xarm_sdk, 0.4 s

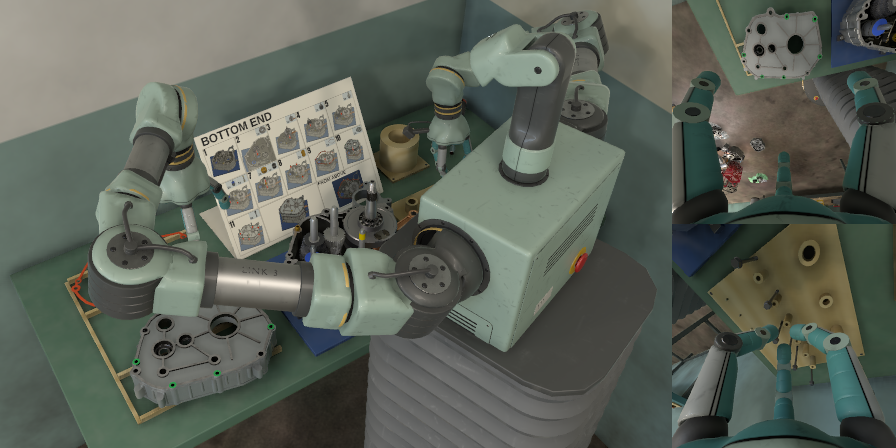R 371 -415 136, -18 6 -98, 23 -97 -11, 17, tips 0 -16 147, 14 8 147, -14 8 146. L 465 259 402, 0 0 -100, 0 -100 0, 142, tips 0 82 147, 71 -41 147, -71 -41 147. Base. Camera -295 785 1295, 46 -54 -70, -76 -65 0
right.set_servo_cartesian([371.4, -415.4, 136.2, -173.8, 9.2, 14.3])
right.set_gripper_position(101)
right.move_thumb(0.0, -16.4, 146.8)
right.move_index(14.3, 8.2, 147.1)
right.move_middle(-14.1, 8.2, 146.4)
left.set_servo_cartesian([465.1, 259.0, 402.2, 180.0, -0.2, 0.0])
left.set_gripper_position(850)
left.move_thumb(0.0, 82.0, 146.6)
left.move_index(71.1, -41.0, 146.5)
left.move_middle(-71.1, -41.0, 146.5)
base.move(0.0, 0.0, 0.0)

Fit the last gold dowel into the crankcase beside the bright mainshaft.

right.set_servo_cartesian([337.2, -488.1, 84.9, -171.6, 10.7, 21.0])
right.set_gripper_position(100)
right.move_thumb(0.0, -16.5, 146.8)
right.move_index(14.4, 8.3, 147.1)
right.move_middle(-13.9, 8.2, 146.8)
left.set_servo_cartesian([465.2, 258.8, 402.2, 180.0, -0.2, 0.0])
base.move(0.1, 0.1, 0.0)
